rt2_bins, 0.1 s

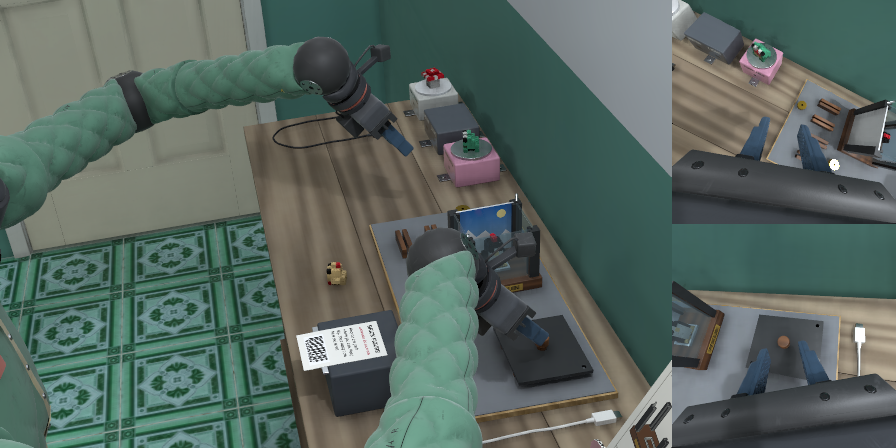R 840 21 859, 59 23 -77, 37 -93 0, 40. L 746 440 941, 56 17 -81, 29 -96 0, 40. Camera 518 -1003 1732, 6 84 -54, 99 -14 -9

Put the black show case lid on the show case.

0 128 128 128 128 128 128 162 127 133 129 128 129 129 163
